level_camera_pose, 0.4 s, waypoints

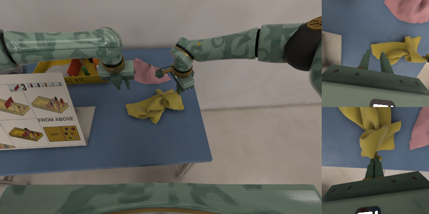R 83 500 408, 4 100 8, -41 -6 91, 2. L -149 444 384, -1 99 14, 100 1 7, 29. Base. Head 0 57. Camera 593, 0 84 54, 100 0 0
R521625352504600508459494591002 L463611346499599514600501507029 B500500500 E500500

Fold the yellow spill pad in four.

R521625351505600508462494592000
